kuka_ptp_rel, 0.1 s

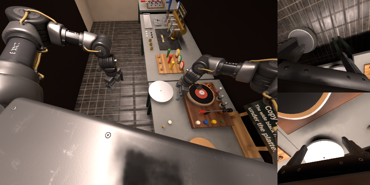R joints 81 21 -113 80 -58 0 56, 546 -173 97, -2 11 -99, -100 -7 1, 110. L joints 91 39 -114 114 -66 -6 59, 445 256 177, -3 -5 -100, 97 -25 -1, 110. Torso joints 874. Base. Camera 114 16 752, 47 12 -87, 25 -97 0

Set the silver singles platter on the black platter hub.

R: PTP_REL {A1 -0.44, A2 -0.62, A3 -1.19, A4 -1.14, A5 1.65, A6 0.32, A7 0.17}
L: PTP_REL {A1 -1.10, A2 -4.17, A3 -0.30, A4 -4.47, A5 1.35, A6 0.65, A7 1.53}
SET_torso({t1 1.0})
